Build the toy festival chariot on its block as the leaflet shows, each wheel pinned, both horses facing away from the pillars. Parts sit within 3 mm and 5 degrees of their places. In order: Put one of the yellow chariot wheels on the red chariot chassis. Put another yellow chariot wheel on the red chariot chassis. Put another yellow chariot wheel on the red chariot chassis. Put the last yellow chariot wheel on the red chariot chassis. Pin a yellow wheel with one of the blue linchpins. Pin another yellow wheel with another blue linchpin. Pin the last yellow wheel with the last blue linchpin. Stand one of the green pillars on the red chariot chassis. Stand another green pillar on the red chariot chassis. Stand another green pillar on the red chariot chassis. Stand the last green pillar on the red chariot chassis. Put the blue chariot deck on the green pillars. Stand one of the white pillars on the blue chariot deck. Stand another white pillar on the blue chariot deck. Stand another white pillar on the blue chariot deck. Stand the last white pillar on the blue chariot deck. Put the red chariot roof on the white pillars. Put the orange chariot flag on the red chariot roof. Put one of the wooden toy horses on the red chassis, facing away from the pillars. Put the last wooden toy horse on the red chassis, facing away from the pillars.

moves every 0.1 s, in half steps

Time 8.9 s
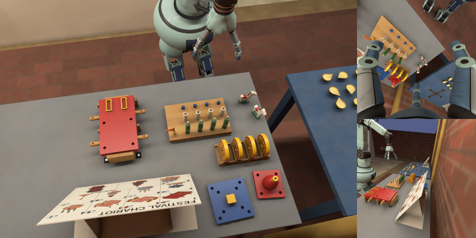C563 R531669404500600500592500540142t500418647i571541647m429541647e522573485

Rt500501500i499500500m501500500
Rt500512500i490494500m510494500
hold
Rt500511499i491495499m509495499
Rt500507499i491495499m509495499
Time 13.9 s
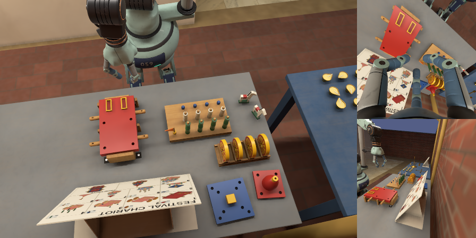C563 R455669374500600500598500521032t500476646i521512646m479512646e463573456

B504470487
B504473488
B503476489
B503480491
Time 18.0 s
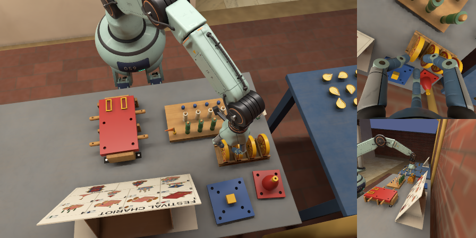C563 R542712332500600500599500515032t500476646i521512646m479512646e490620396

R500514503
R500526503
R501532502
R501532502
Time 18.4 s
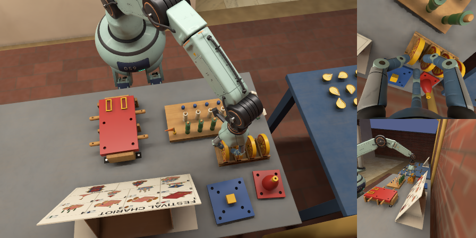C563 R542717333500600500599500515032t500476646i521512646m479512646e491622395

R500530500
R500524500
R498514501
hold
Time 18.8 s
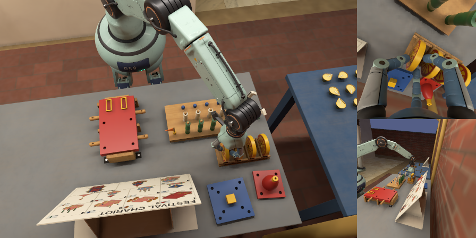C563 R542722333500600500599500515032t500476646i521512646m479512646e491624395

hold
Rt500504500i496498500m504498500
hold
Rt500504500i496497500m504498500
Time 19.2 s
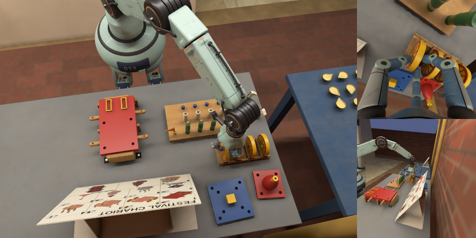C563 R542722333500600500599500515026t500479646i518511647m482511647e491624395

Rt500504500i496497500m504497500
Rt500504500i496497500m504497500
Rt500504500i496498500m504497500
Rt500499500i499500500m505497500
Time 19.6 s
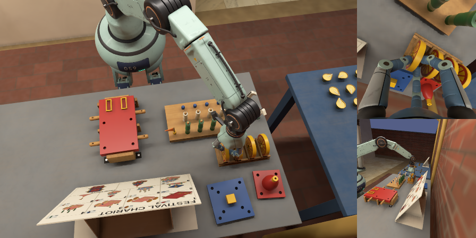C563 R542722333500600500599500515019t500481647i514509647m485509647e491624395

Ri501500500m505497500
Rm505496500
Rt500510496i490494495m508494495
Rt500519492i480488488m517489488
